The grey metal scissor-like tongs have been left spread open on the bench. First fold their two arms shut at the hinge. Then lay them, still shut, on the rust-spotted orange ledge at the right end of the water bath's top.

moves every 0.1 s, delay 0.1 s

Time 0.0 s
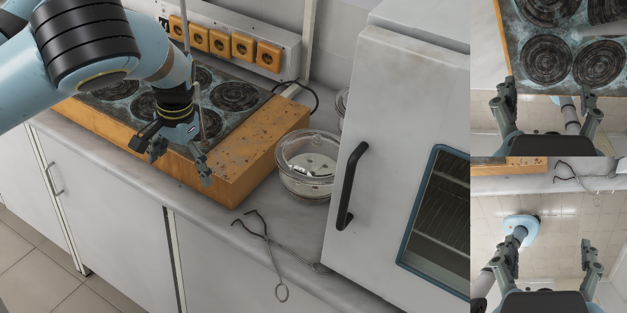C543 R472681432499600500579501439104e461573372 L385699579500600500580500440104e340668518

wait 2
R502499500501499500500
R506498500502498499500
R510497499502496498500 L500499499
R513496499503495498500
R516495499504494497500
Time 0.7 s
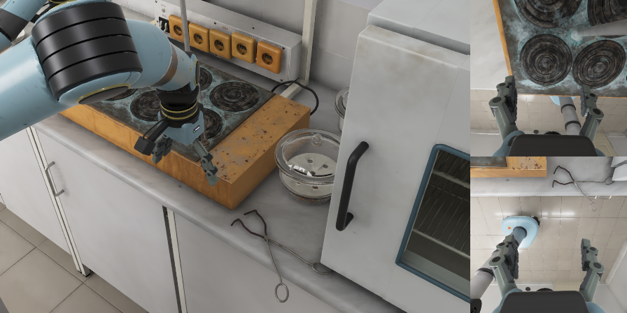C543 R476680432501600502582501443104e461575369 L385699578500600500580500440104e340668518

R519495498505493496500
R523496498506492495500
R525497497506491494500
R527497497506490494500
R528499497506490493500
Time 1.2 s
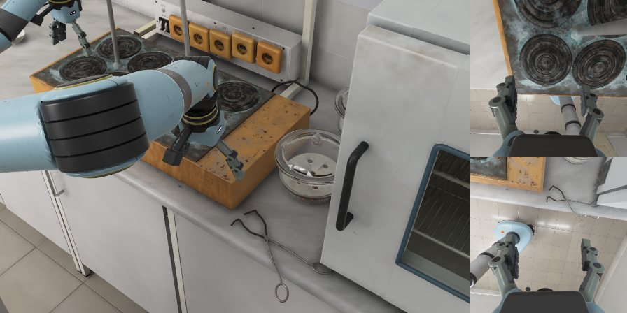C543 R488678432507599514590499456104e464587355 L385699578500600500580500440104e340668518

R529502496505491492500
R529504496505491492500
R529507496504490491500
R529512497503490491500e499560490
R527516498501491491500e497557498
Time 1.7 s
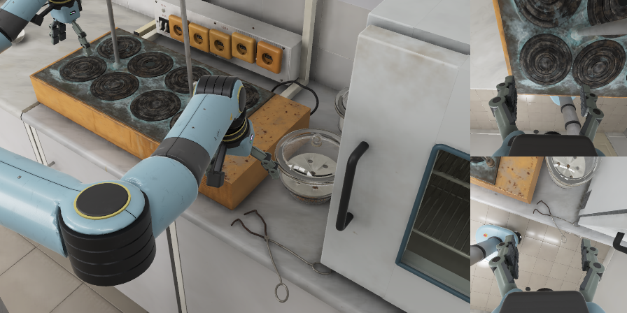C543 R504680430517595526596490474104e464615342 L385699578500600500580500440104e340668518

R523520500500491492500
R519523504500491493500
R515526508499491494500
R510527513498491496500
R505528518497491497500
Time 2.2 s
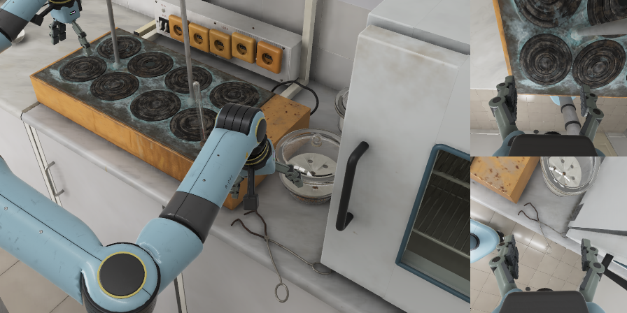C543 R515692432523592530597478491104e462647345 L385699578500600500580500440104e340668518

R500528520496490497500
R497530520495489498500
R494535515492488500500
R492541509488487502500
R489544503486486503500
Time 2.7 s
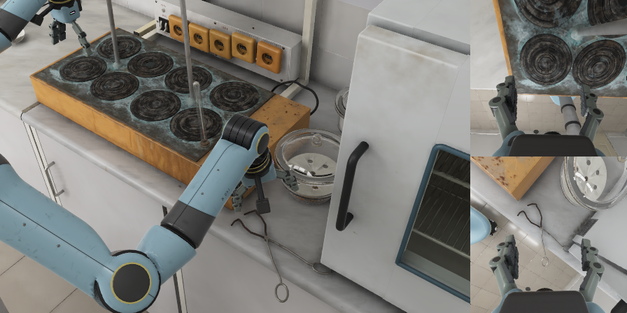C543 R515709441519595525596477514104e457673365 L385699578500600500580500440104e340668518

R485544499485485504500
R482540498486485505500
R481533498488487506500
R482526499490489505500
R485520499492491504500
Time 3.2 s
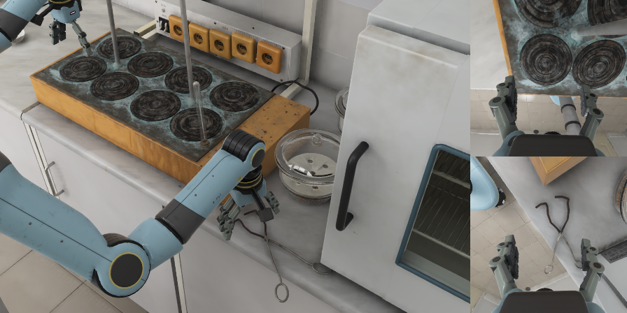C543 R506731441506600504590493544104e449685382 L385699578500600500580500440104e340668518

R489514499494493504500
R493507500497496502500
R497502500
R499500500500500500500
hold
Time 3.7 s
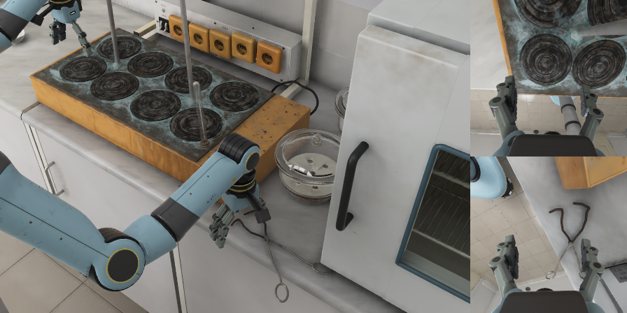C543 R502736441502600497585500552104e445688387 L385699578500600500580500440104e340668518

hold
R504501500500500500460
R509502502500500500460
R517505504500500500460
R523508505500500500460
R524509506
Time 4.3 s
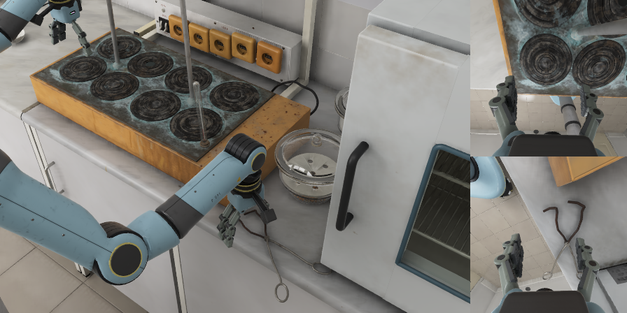C543 R506738442502600497586500552084e447687391 L385699578500600500580500440104e340668518

R521509505
R514508504
R508505502
R503503500
R501500500
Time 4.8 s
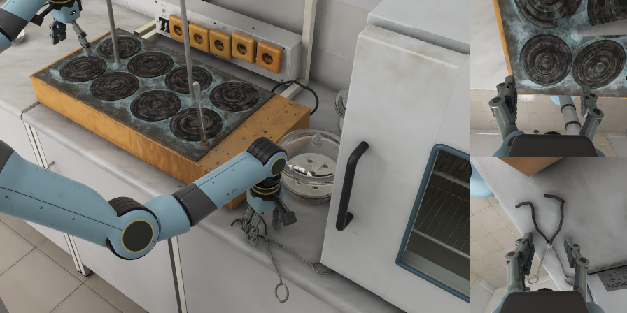C543 R516742445501600497586501552057e451682399 L385699578500600500580500440104e340668518

hold
hold
hold
R500502499
R500504499
R500504500500499500500
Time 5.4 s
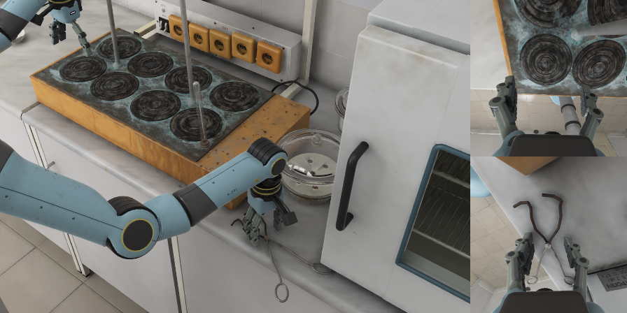C543 R516743445502600497586500552056e451682399 L385699578500600500580500440104e340668518

R500503500
R499504500
R499505499
R500499500
hold
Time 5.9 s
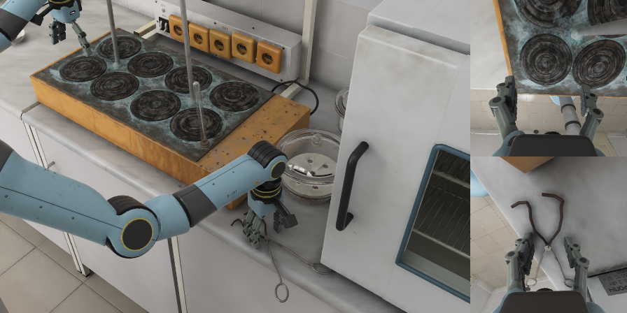C543 R516744445502600497585500552057e451682400 L385699578500600500580500440104e340667518

R500500500
R499500499
hold
hold
R500499500500500500484
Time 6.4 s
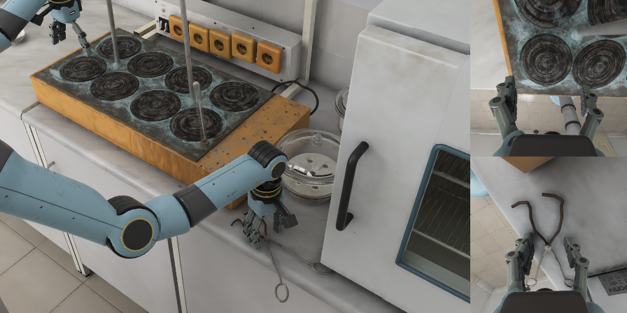C543 R516744445502600497585500552056e451682400 L385699578500600500580500440104e340668518

R499499500500500500471
hold
R500499499
hold
R500499500500500500492
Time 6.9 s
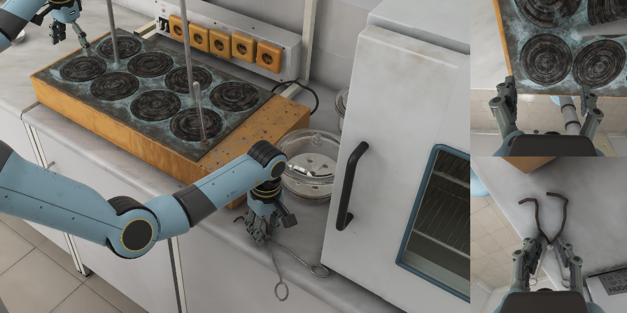C543 R516744444502600497585500552028e451682400 L385699578500600500580500440104e340668518

hold
hold
hold
R500500500500500500494
hold
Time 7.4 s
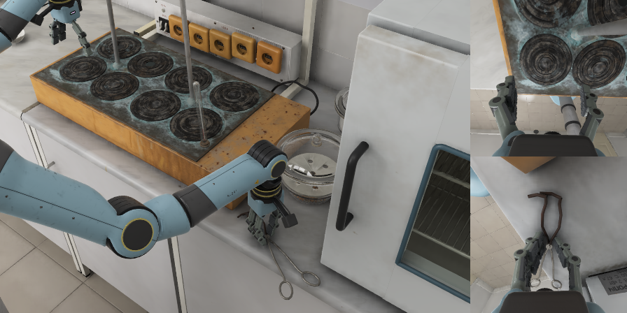C543 R516744445502600497585500552020e451682400 L385699578500600500580500440104e340668518

R500500500500500500493
R500500500500500500493
R499500499500500500493
hold
hold
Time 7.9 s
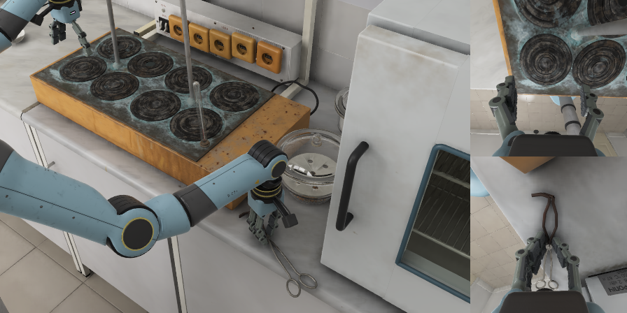C543 R516744445502600497585500552013e451682400 L385699578500600500580500440104e340668518

R500500500
hold
hold
R500495500500501500500
R500488500500502500500
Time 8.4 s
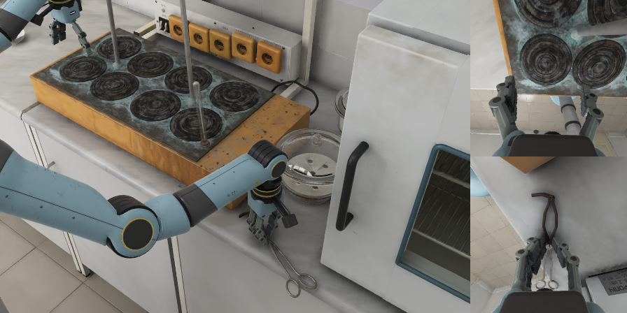C543 R516744445501600497585500552013e451682400 L385699578500600500580500440104e340668518

R500477499501504500500
R499467500501507500500
R498457502501511501500
R496452506502513501500
R493456510502516501500
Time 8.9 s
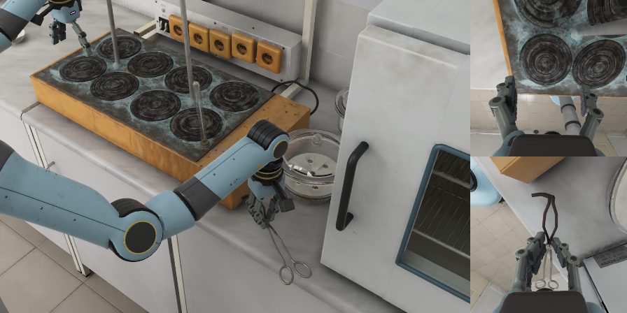C543 R516728445501600499592500540013e453681397 L385699578500600500580500440104e340668518

R490465514502518501500
R489473518502518501500
R488480521502518501500
R488485525502518500500
R490487528502518500500
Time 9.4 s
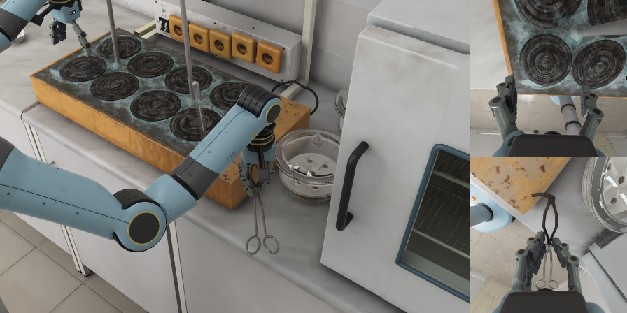C543 R510712454500600503600500508013e455678400 L385699578500600500580500440104e340668518

R491489532502519500500
R493492536501518500500
R494494540500518500500
R495495543500518499500
R496497545500518499500
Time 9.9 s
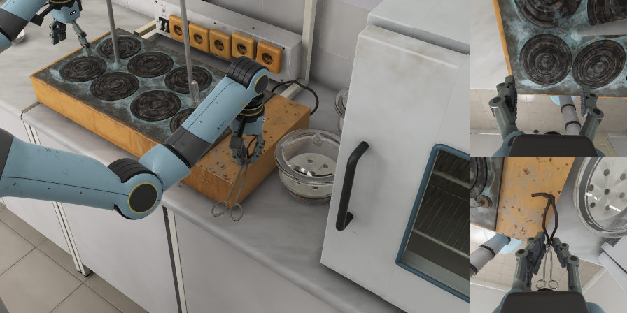C543 R506708474501600505596500473013e451676417 L385699578500600500580500440104e340668518

R497501546500518499500
R499508546500517500500
R501514544500514500500
R503516532499509500500
R503514518
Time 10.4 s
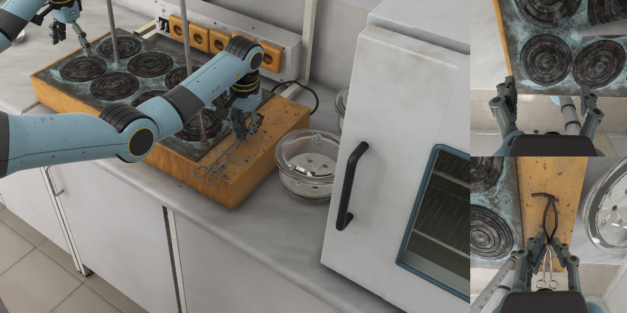C543 R506712498502600503584500445013e448661438 L385699579500600500580500440104e340668518

R503511509502501499500
R505508506503500498500
R509506509505500496500
R512503515508500494500
R513501517510500494500
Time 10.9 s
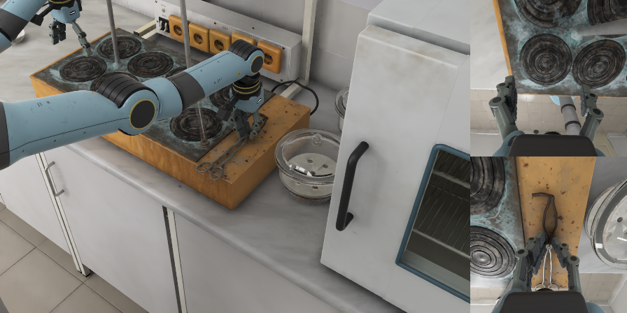C543 R509717504506600507582500443013e450649444 L385699578500600500580500440104e340668518

R513500516509499494500
R510500511506500495500
R506499508504500496500
R503499504
hold
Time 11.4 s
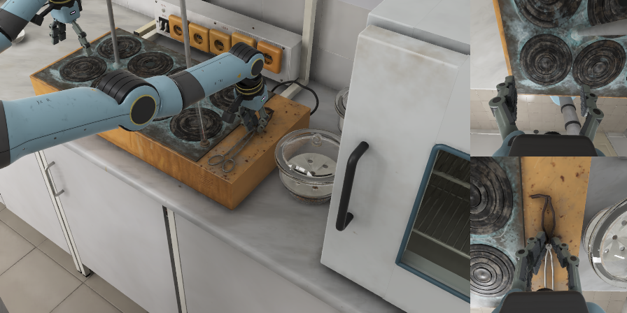C543 R513718511514597519583499444012e450647445 L385699579500600500580500440104e340668518

R500499499501500500500
hold
hold
hold
R500499500500500500510
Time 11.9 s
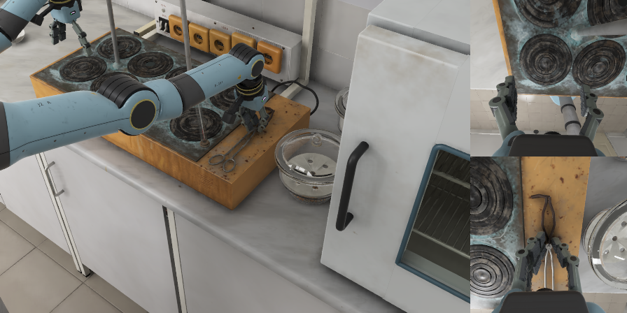C543 R514718511514597520583500444012e450649444 L385699578500600500580500440104e340668518

hold
hold
hold
hold
R500493499
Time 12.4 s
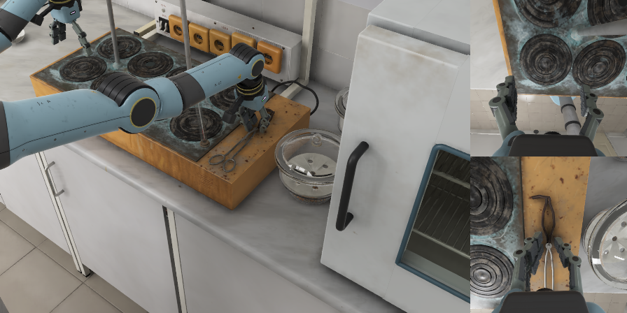C543 R514717511514597520583500444023e450648444 L385699578500600500580500440104e340668518

R499484497
R497477490
R495472483
R492471475500500500522
R488474467
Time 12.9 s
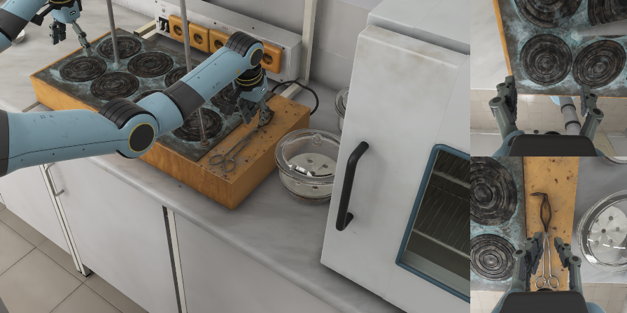C543 R512706506514597520583500444023e449659440 L385699579500600500580500440104e340668518

R489481466499500501500
R492488475
R495493486
hold
hold
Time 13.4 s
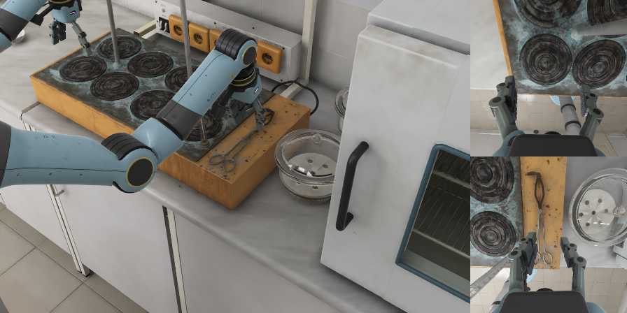C543 R508699493514597520583500444045e448671429 L385699578500600500580500440104e340667518

R500500499
hold
hold
hold
hold
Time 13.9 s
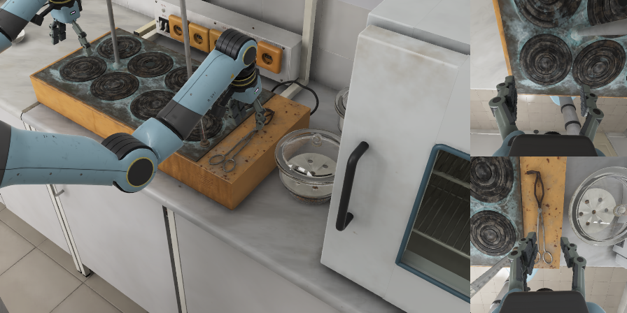C543 R508699493513597520583500444045e448671429 L385699578500600500580500440104e340668518

hold
hold
hold
hold
hold
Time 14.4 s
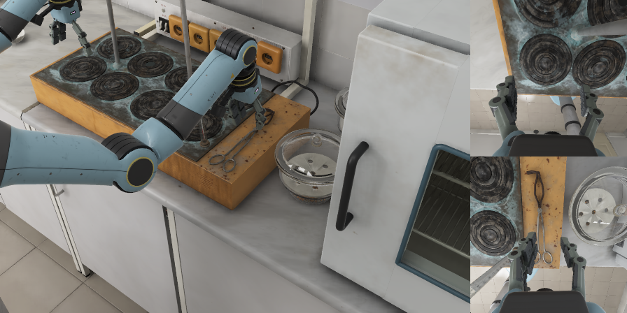C543 R508699493514597520583500444045e448671429 L385699578500600500580500440104e340668518

done
